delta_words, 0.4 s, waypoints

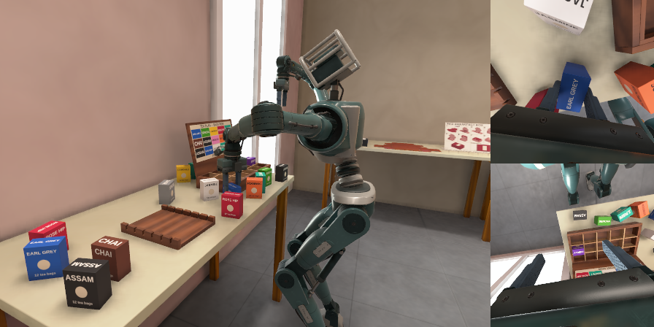R 191 5 1462, 0 100 0, -36 0 -93, 110. L -47 333 1030, -1 100 0, 82 1 57, 43. Base. Camera 405, 0 22 98, 100 -2 0

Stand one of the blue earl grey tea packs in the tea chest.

L right 2 up 81 away 18 cw 13 close 1 B500500500
